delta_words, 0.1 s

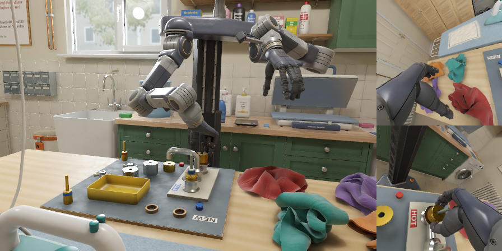R 54 267 874, 0 100 0, 70 0 71, 45, tips 15 17 124, 25 76 126, 6 77 125, -11 43 56, -22 42 51. L 267 42 783, 0 100 0, -28 0 96, 96, tips 15 12 123, 21 -106 124, 4 -106 125, -13 -107 122, -28 -104 102. Base. Camera 352, 0 18 98, 100 -3 0

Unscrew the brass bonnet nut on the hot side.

R down 1 away 1 cw 26 open 5t500498500i499503500m500502500r500498506l500499503 L right 0 tipaway 0 B500500500
